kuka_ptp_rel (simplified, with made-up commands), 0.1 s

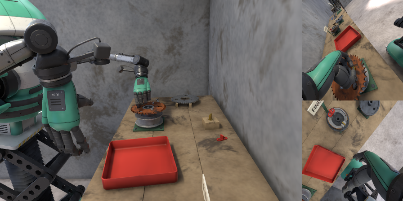R joints 89 77 -54 101 -77 110 -62, 451 -336 1045, 1 75 -67, -1 -67 -75, 96, tips 15 -12 123, 21 106 124, 4 106 125, -13 107 122, -28 104 102. L joints 104 54 -96 97 120 -61 -51, 507 131 911, 0 1 -100, -6 100 1, 2, tips 18 -34 106, 19 -58 108, 7 -44 71, -10 -40 63, -21 -39 57. Torso joints 201. Base. Camera 654 -775 1249, -10 94 -32, 99 8 -7

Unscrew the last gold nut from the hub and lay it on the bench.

R: PTP_REL {A1 -0.16, A2 0.03, A3 -0.10, A4 0.00, A5 -0.05, A6 -0.17, A7 -0.08}
L: PTP_REL {A1 2.92, A2 1.46, A3 -3.52, A4 4.04, A5 -7.33, A6 4.13, A7 14.31}
L: GRIP(0.0)
L: SET_little({little_x 0.8, little_y -1.1, little_z -1.2})
SET_torso({t1 1.0})
